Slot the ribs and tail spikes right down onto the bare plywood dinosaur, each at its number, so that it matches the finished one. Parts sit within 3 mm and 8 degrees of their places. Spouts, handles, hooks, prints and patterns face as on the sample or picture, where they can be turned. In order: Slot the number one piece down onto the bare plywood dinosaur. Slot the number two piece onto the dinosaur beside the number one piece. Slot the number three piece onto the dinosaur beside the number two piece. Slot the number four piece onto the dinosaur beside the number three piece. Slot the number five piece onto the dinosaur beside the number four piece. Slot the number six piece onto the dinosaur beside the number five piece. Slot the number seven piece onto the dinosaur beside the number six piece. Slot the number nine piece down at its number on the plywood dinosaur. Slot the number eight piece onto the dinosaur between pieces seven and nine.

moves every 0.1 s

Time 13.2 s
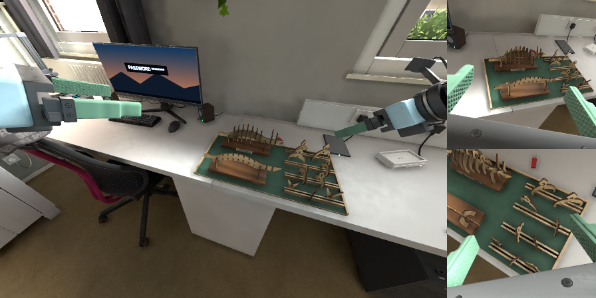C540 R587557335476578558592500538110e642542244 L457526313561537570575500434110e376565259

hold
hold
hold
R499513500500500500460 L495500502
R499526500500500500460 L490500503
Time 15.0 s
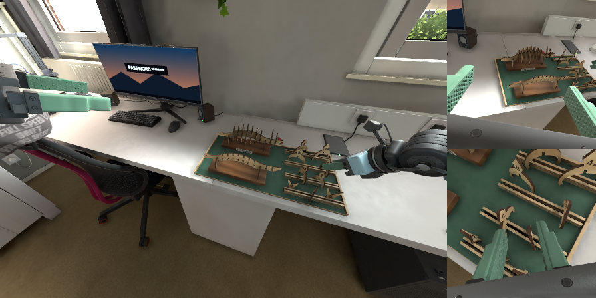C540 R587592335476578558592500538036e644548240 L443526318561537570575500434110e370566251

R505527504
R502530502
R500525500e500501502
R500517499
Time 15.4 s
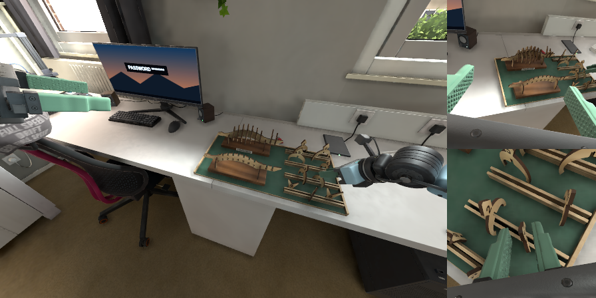C540 R589604337475578557592501539026e643549240 L443526318561537570575500434110e370566251

hold
R500503499
R500500500
R500500500500500500474
hold
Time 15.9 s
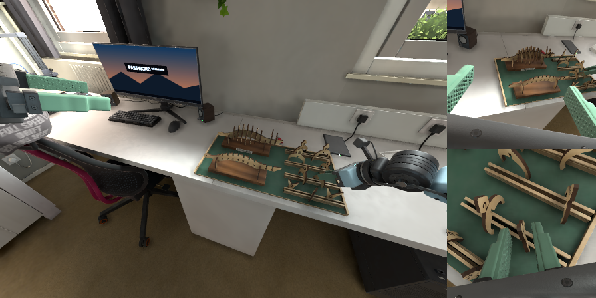C540 R589606336475578558592500539026e643549241 L443526318561537570575500434110e370566251

hold
hold
hold
hold
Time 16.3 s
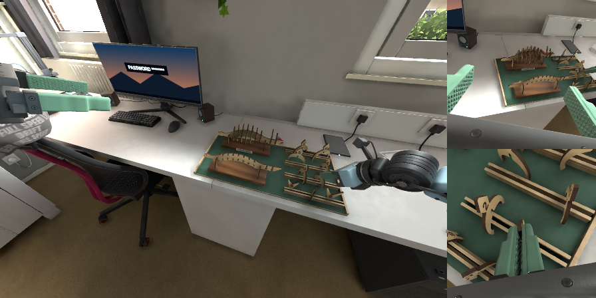C540 R589606337475578558592500539004e643549241 L443526318561537570575500434110e370566251

R500494500
R500482500
R499469501500501500500
R496458502500505500500
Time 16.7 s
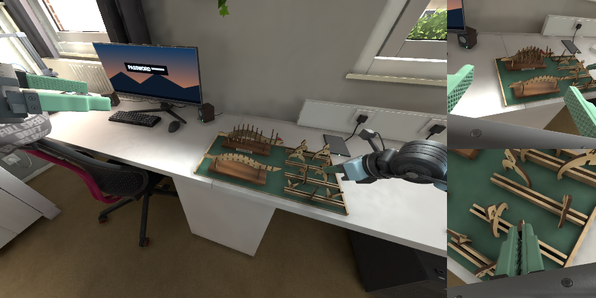C540 R589597337476578558593500537004e644548240 L443526318561537570575500434110e370566251

R488455503500508500500
R477458506500509500500
R467469509500510500500
R457481511500510500500
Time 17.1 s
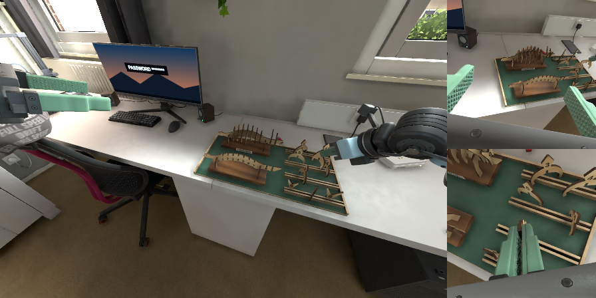C540 R578581339484578561597500524004e641547248 L443526318561537570575500434110e370566251

R452491511500510500500e475502548
R450496511500510500500e469501550
R450497512500510500500e466502548
R450497512500510500500
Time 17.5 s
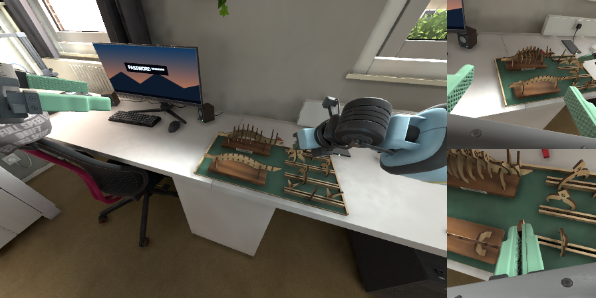C540 R557579344494578562600500510004e628548269 L443526318561537570575500434110e370566251

R450497511500510500500
R450497511500510500500 L500500500
R450497511501510500500
R450497511501510500500e446495533
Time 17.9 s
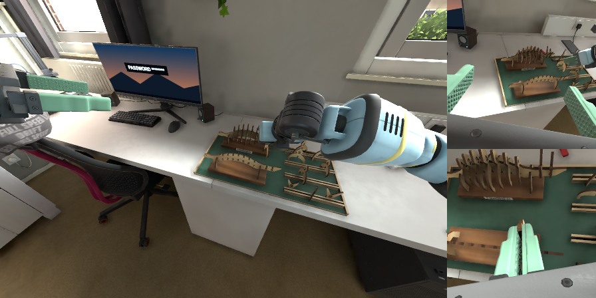C540 R538578349502578563600500496004e608549287 L443526318561537570575500434110e370566251

R450497511500510500500
R450496511500510500500
R450498510500510500500
R450498510500510500500
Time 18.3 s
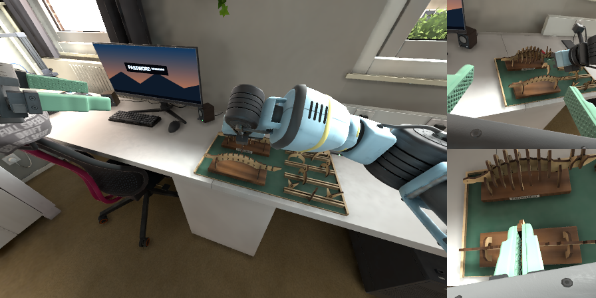C540 R514577354513578561598500479004e583547298 L443526318561537570575500434110e370566251

R455505509500509500500
R463517508501508500500
R475524506501507500500
R488523503
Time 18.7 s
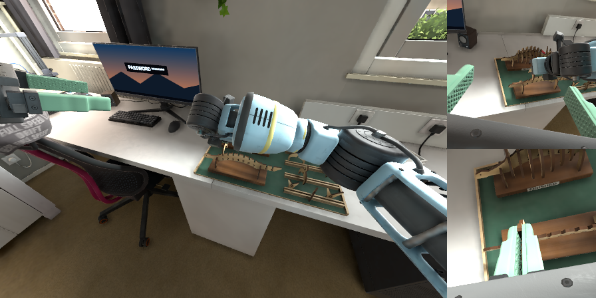C540 R501583357520578560595500469004e563549300 L443526318561537570575500434110e370566251

R497516500500501501500
R500508499
R500501500
hold
hold
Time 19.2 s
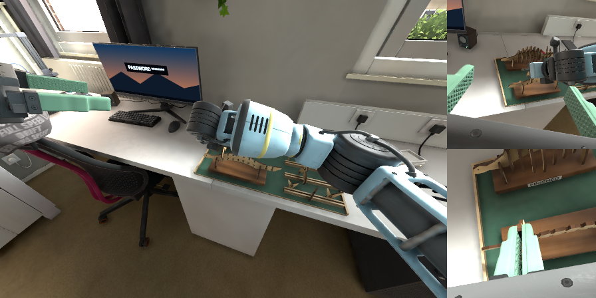C540 R500587357520578559595500468004e562551300 L443526318561537570575500434110e370566251

R499505499
R497510499500499499500
R498513499
R499513500499500500500
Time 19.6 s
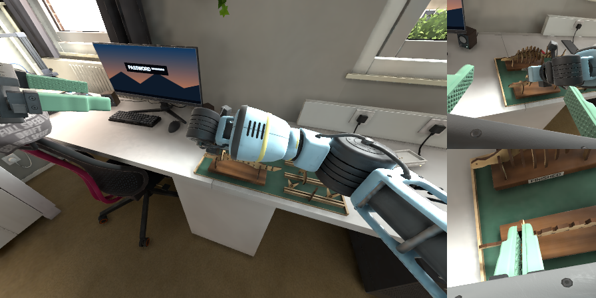C540 R499590357520578560595500468004e561553300 L443526318561537570575500434110e370566251

R501514501498500501500
R501514501
R502514501498500501500
R502514501
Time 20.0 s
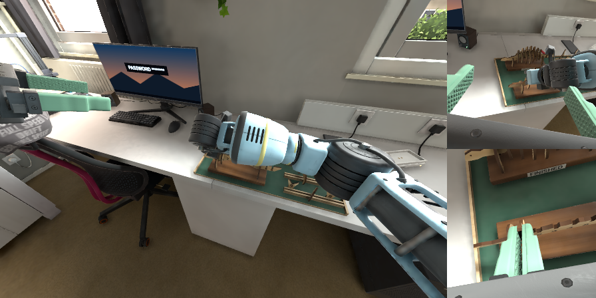C540 R499595357519579558595500469004e561556299 L443526318561537570575500434110e370566251

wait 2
R501506501
hold
R501505501
R501503501
R500500500500500500510
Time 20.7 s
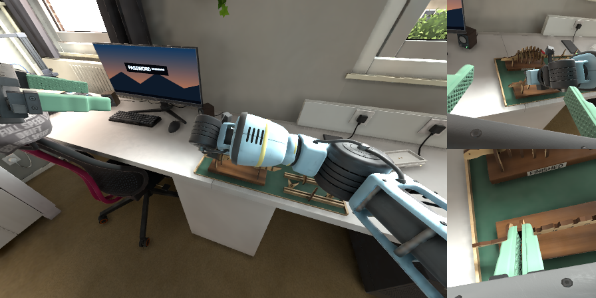C540 R499596357519579558595500468004e561556299 L443526318561537570575500434110e370566251

R500499500500500500505
hold
hold
R500499500
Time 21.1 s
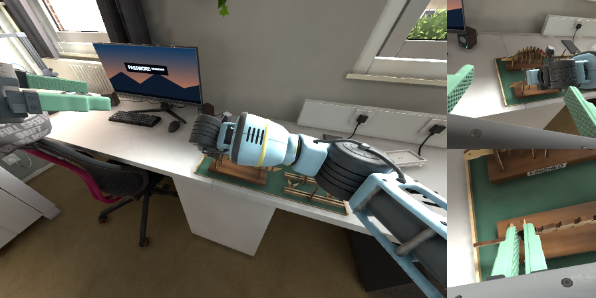C540 R499596357519579558595500469008e561556299 L443526318561537570575500434110e370566251

R500494500495500502500
R500489500490500504500
R500490499486501505500
R500494499483501505500
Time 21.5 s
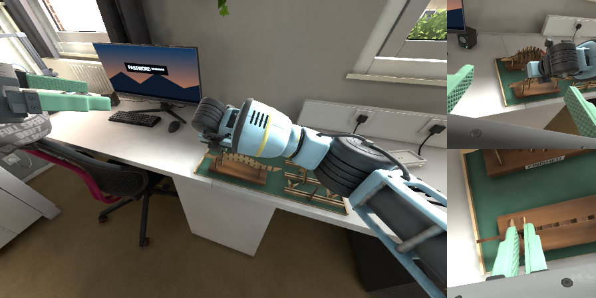C540 R499592357515587547595501468008e561554300 L443526318561537570575500434110e370566251

R499496499482500506500
R499496499482500506500
R500497500482501506500
R500497500483501505500
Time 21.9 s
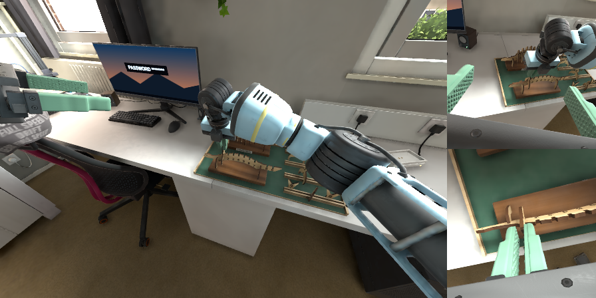C540 R499591357507598519594500467008e556551300 L443526318561537570575500434110e370566251

R500498500489500503500
hold
hold
R501500500501500500492
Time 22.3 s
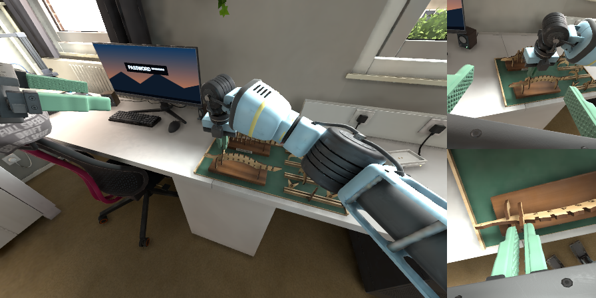C540 R499590356505599512594500467008e553550299 L443526318561537570575500434110e370566251

hold
hold
hold
hold
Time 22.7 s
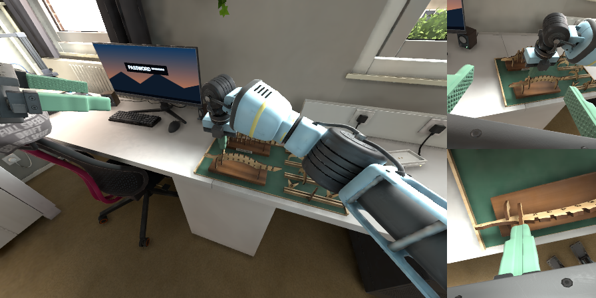C540 R499590356505599513594500467000e554550299 L443526318561537570575500434110e370566251

hold
R500501500
R500504500
R500508500
R500509500
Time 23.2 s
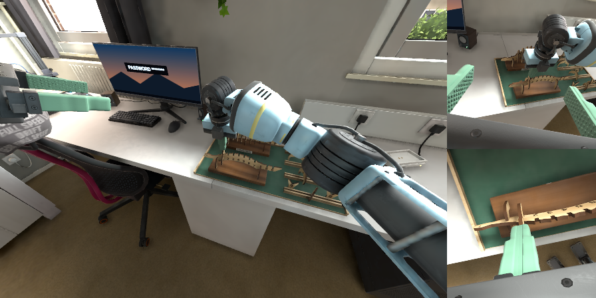C540 R499592356505599513594500467000e554551299 L443526318561537570575500434110e370566251

R500508500
R500510500
R500512500
R501513501
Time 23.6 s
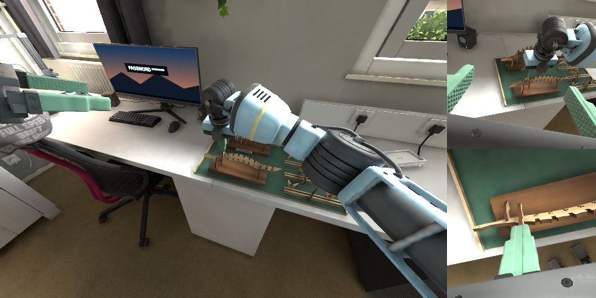C540 R499593357505599514594500467000e554551300 L443526318561537570575500434110e370566251

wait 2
R501516500
R501518500
hold
R501519500
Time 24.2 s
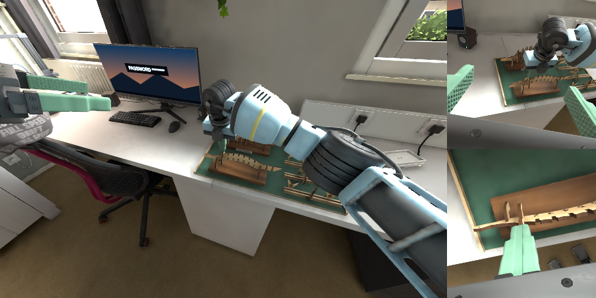C540 R499593357505599515594501467000e554552300 L443526318561537570575500434110e370566251

hold
hold
R501509500499500500500
R501500501
R503489500
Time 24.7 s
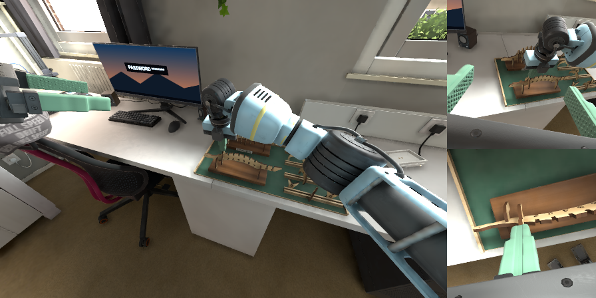C540 R499592356505599515594500467000e555551299 L443526318561537570575500434110e370566251

R508481499501500500536
R522482496504498500500
R538489493507497499500
R548496492508496498500
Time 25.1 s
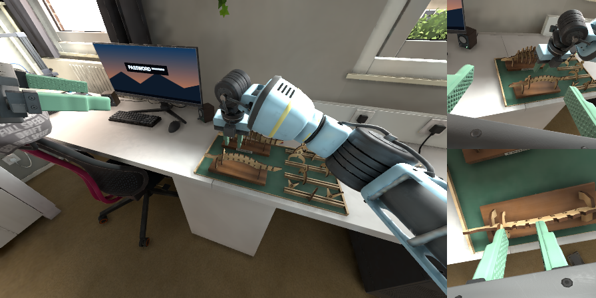C540 R511585354505597522595502470036e566550300 L443526318561537570575500434110e370566251

R550500491509496498500
R549502491509495498500
R550503491509495497500
R550504491509495497500
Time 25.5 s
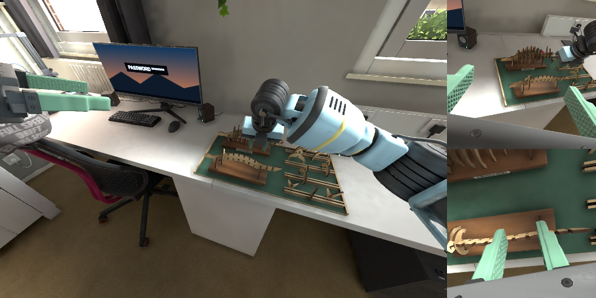C540 R532586350507593536597502477036e591554295 L443526318561537570575500434110e370566251

R550504491509496498500
R549505491509496498500
R549505491509495498500e548501469
R549506491509495498500e547499465
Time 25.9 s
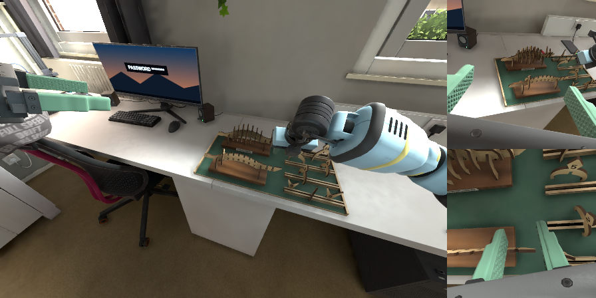C540 R553588347506587549599502484036e613556283 L443526318561537570575500434110e370566251

R549507491509496497500e545500461
R547509491509496497500e539500460
R542509493509496498500
R532511494507496499500
